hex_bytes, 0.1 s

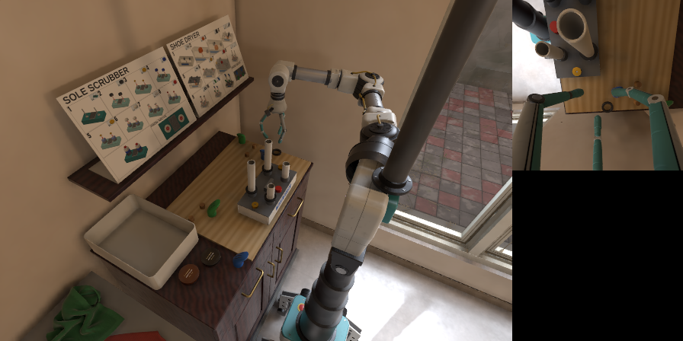R 89 809 1065, 0 100 -1, -47 1 88, 64, tips 0 -38 199, 33 19 199, -33 19 200. Base. Camera 1019, 0 69 72, 100 0 0

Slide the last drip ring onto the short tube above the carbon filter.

7788B28F58027F982DA28800800800800800800800800800800800800
